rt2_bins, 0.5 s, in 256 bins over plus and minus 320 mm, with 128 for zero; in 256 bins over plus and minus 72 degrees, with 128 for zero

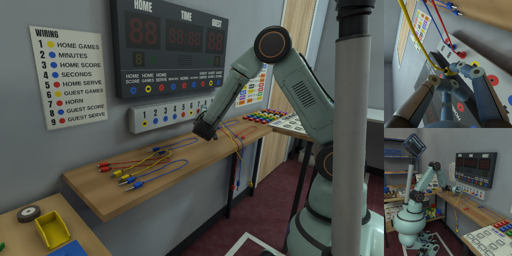R 512 -85 1007, 59 -81 -2, 81 59 1, 21, tips 0 28 101, 13 4 146, -13 3 145. Base. Camera -92 719 1262, 62 -72 -32, -74 -67 5

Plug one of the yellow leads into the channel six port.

0 148 128 120 126 128 129 245 128 128 128 128 128 128 128 128 128 128 128 128
